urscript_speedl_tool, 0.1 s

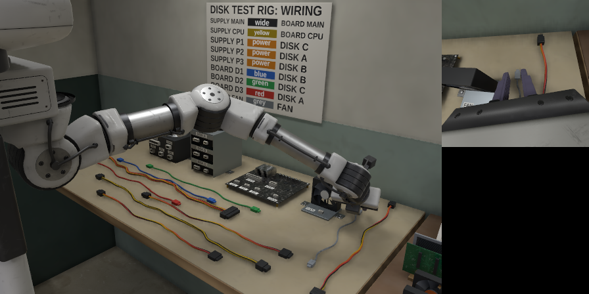R 372 515 957, 36 64 68, 89 -1 -46, 24. Base. Camera 549, 0 34 94, 100 0 0

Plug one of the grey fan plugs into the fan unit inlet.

speedl(in_tool([-0.032, 0.004, 0.066, 0.06, 0.05, 0.03]), a=5)
rq_move(199)
set_base([0.000, 0.000, 0.00])
